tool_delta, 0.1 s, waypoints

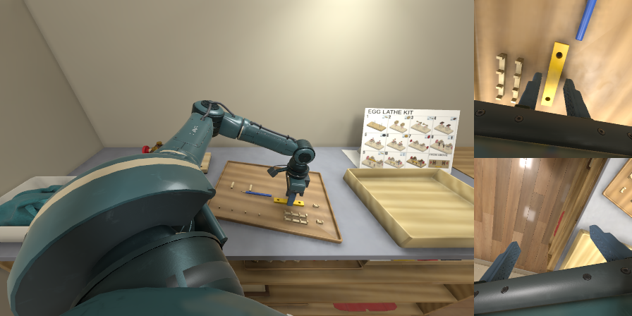R 430 165 75, 0 100 0, -54 0 84, 110. L 200 466 410, 0 100 0, 18 0 98, 35. Base. Head 57 34. Camera 499, 0 57 83, 100 0 0

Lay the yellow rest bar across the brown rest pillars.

R499500499 L500500514500500500500 B500500501 E498499
